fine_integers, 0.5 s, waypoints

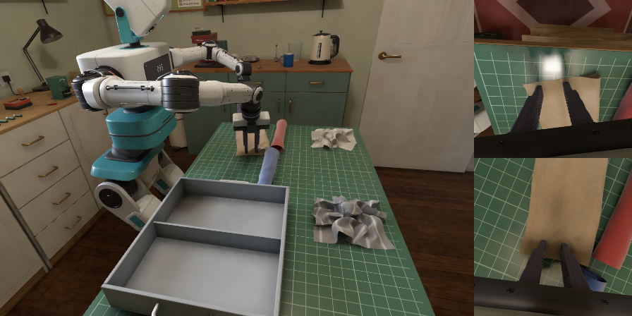R 468 6 17, -5 28 -96, 98 20 0, 28. L 414 239 17, 4 -27 -96, 99 14 0, 39. Base. Camera 589 -904 508, -17 85 -50, 98 17 -5
46794,611,1670,-18422,-22542,-2677,2776,41376,23902,1662,19106,22097,-2625,3899,0,0,0

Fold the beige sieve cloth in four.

46617,665,2713,-18462,-22497,-2619,2787,41391,23769,2827,19172,22066,-2670,3913,-15,0,0
